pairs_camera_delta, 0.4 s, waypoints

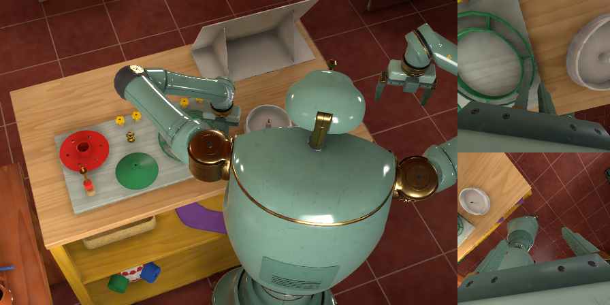R 458 -146 1562, -2 54 84, 99 11 -5, 110. L -21 -66 1887, 0 54 84, 99 13 -8, 18. Camera 2393, 2 -54 -84

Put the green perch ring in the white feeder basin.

R: position x=+0 y=+0 z=+0 rotation rx=+0.0 ry=+0.0 rz=+0.1 | L: position x=-2 y=+20 z=+28 rotation rx=+0.1 ry=+0.2 rz=-0.1
